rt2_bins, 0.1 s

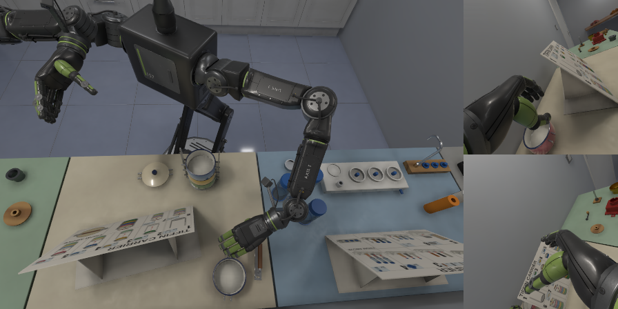R 410 23 1333, 44 87 -23, 85 -49 -18, 96, tips 15 -12 123, 21 106 124, 4 106 125, -13 107 122, -28 104 102. L 433 479 1022, 34 -36 -87, -78 41 -47, 40, tips 15 -19 124, 21 -74 125, 4 -74 125, -13 -75 122, -28 -77 109. Base. Camera 557 499 1764, -45 -18 -87, -48 87 7

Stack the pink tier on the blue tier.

0 128 128 128 128 128 128 0 128 128 128 128 128 128 128 128 128 128 128 128 128 128 128 135 138 115 132 129 132 150 128 128 128 128 128 128 128 128 128 128 128 128 128 128 128 128 128 128
